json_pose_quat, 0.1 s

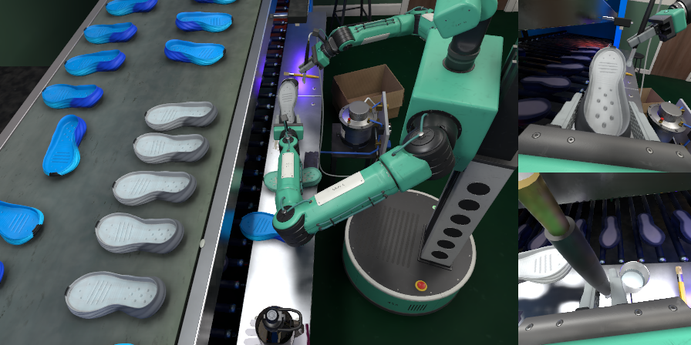R 602 -284 902, 73 29 -61, 39 -92 2, 15. L 580 -40 846, 37 -90 -22, -93 -37 -6, 69. Base. Camera 151 981 1920, 32 -53 -78, -92 -38 -11
{"right": {"position": [0.602, -0.284, 0.902], "rotation": [0.078, -0.880, -0.181, -0.432], "gripper": 0.015}, "left": {"position": [0.580, -0.040, 0.846], "rotation": [0.334, 0.635, -0.453, 0.530], "gripper": 0.069}, "base": [0.000, 0.000, 0.000]}

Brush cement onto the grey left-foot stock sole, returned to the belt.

{"right": {"position": [0.602, -0.285, 0.902], "gripper": 0.000}, "left": {"position": [0.590, -0.045, 0.787], "rotation": [0.332, 0.657, -0.492, 0.465], "gripper": 0.064}}
